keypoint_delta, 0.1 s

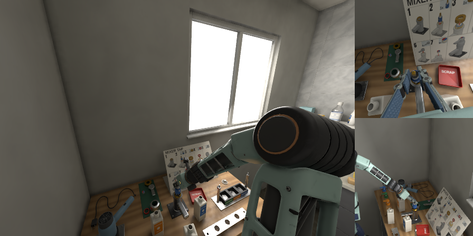R 4 541 559, -32 77 56, 86 -2 52, 22. Base. Camera 728, 0 26 97, 100 0 0

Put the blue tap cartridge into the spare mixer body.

R500511500508501504493502495 B500500500
